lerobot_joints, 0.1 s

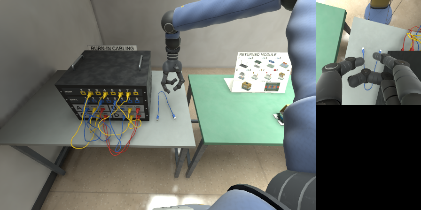R joints 114 36 -124 99 -75 30 63, 731 -255 1044, -26 4 -96, 9 100 2, 0, tips 0 -22 169, 15 21 178, -15 -25 119. Torso joints 754. Base. Head -14 46. Camera 135 -25 1571, 67 -16 -73, -24 -97 0
{"j1.pos": 114.1, "j2.pos": 36.1, "j3.pos": -123.9, "j4.pos": 98.5, "j5.pos": -74.7, "j6.pos": 30.3, "j7.pos": 62.5, "grip.pos": 0, "thumb_x.pos": 0.0, "thumb_y.pos": -21.9, "thumb_z.pos": 168.7, "index_x.pos": 15.2, "index_y.pos": 20.8, "index_z.pos": 177.8, "middle_x.pos": -15.2, "middle_y.pos": -25.1, "middle_z.pos": 118.8, "t1.pos": 754.4, "forward.pos": 0.0, "left.pos": 0.0, "turn_left.pos": 0.0, "pan.pos": -13.7, "tilt.pos": 46.2}

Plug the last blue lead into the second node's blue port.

{"j1.pos": 111.1, "j2.pos": 33.6, "j3.pos": -126.4, "j4.pos": 93.1, "j5.pos": -73.9, "j6.pos": 37.8, "j7.pos": 72.8, "grip.pos": 0, "thumb_x.pos": 0.0, "thumb_y.pos": -22.0, "thumb_z.pos": 168.7, "index_x.pos": 15.2, "index_y.pos": 20.7, "index_z.pos": 177.9, "middle_x.pos": -15.2, "middle_y.pos": -25.2, "middle_z.pos": 118.7, "t1.pos": 754.9, "forward.pos": 0.0, "left.pos": 0.0, "turn_left.pos": 0.0, "pan.pos": -13.6, "tilt.pos": 46.2}
